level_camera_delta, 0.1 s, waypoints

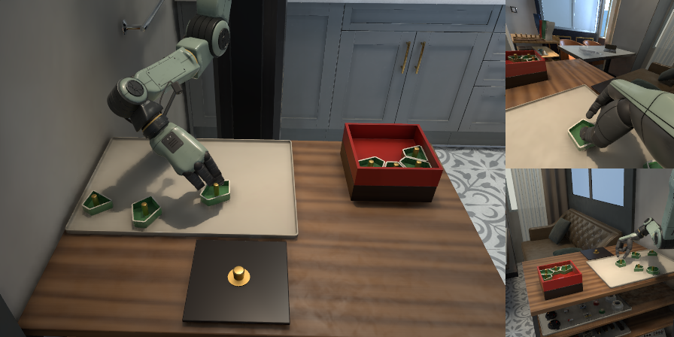R -91 638 782, 43 88 22, 55 -6 -83, 10, tips 19 35 149, 21 77 150, 8 52 89, -13 48 80. Camera 707, 0 62 79, 100 0 0

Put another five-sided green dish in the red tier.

R500503500500502501499t500500500i500500500m500500500r500500499
